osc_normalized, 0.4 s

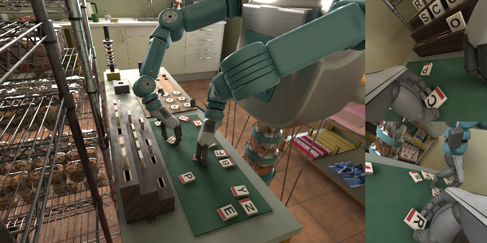R 416 -42 19, -3 0 -100, -54 84 1, 28, tips 15 22 124, 21 65 126, 4 66 125. L 341 84 19, 1 1 -100, -58 -81 -1, 28, tips 14 -22 124, 21 -66 125, 4 -65 126. Base. Camera 597 563 501, -30 -79 -53, -94 33 3

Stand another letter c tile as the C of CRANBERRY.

[-0.002, -0.001, 0.094, 0.000, 0.000, 0.000, 0.72, 0.000, 0.000, 0.000, 0.000, 0.000, 0.000, 0.000, 0.000, 0.000, -0.001, -0.004, 0.095, 0.000, 0.000, 0.000, 0.72, 0.000, 0.000, 0.000, 0.000, 0.000, 0.000, 0.000, 0.000, 0.000, 0.000, 0.000, 0.000]
